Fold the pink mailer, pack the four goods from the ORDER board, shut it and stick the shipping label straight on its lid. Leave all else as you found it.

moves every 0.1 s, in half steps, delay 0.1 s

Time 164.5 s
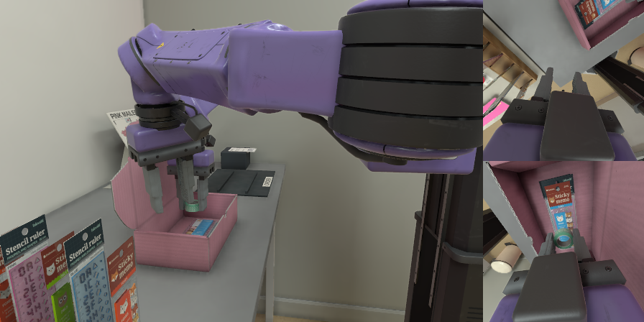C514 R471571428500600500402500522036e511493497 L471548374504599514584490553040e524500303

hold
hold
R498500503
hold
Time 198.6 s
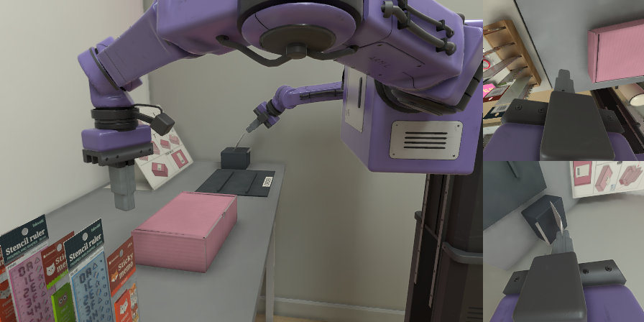C514 R507547584435563542436424514000e625503544 L450551378500600501557499582000e508483319

R467472359480500473500
R467476359478502466500
R470480359479504465500
R470484359485506469500
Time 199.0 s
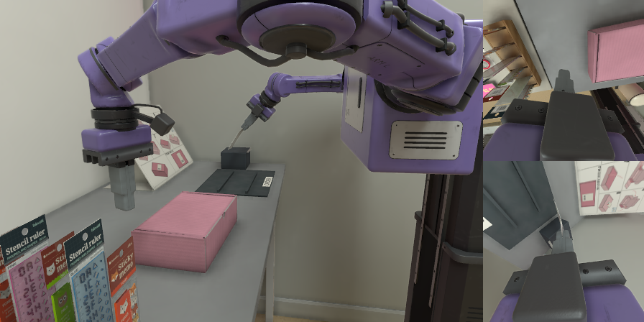C514 R501542558446577534425438523000e612500552 L450551378500600501557499582000e508483319

R469490360494510478500
R470498361505514486500
R471504364513518489500
R472508365519520494500
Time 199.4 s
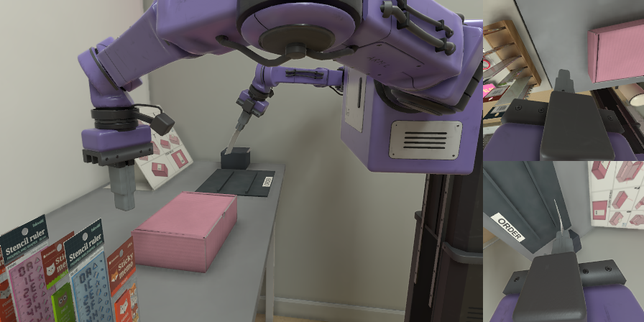C514 R497540537457584533420448529000e595498557 L450551378500600501557499582000e508483319

R472510365528522503500
R474510367533518516500e297494455
R474508367533510529500e310492435
R473508364528502533500e320470410
